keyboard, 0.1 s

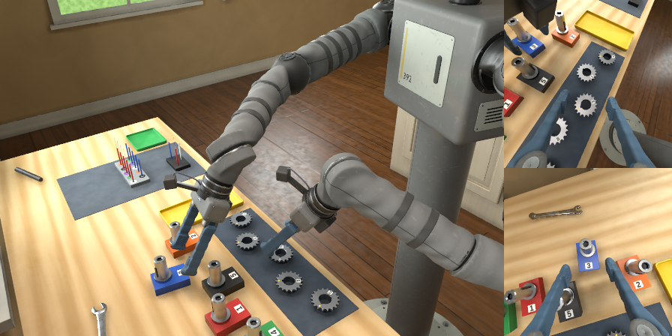R -178 633 690, -46 87 -20, -39 0 92, 72. L 30 630 735, -47 81 36, 62 0 79, 77. Camera 697, -3 52 85, 100 5 0

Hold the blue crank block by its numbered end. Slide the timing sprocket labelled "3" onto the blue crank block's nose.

R> a4 f6 s2 L> f7
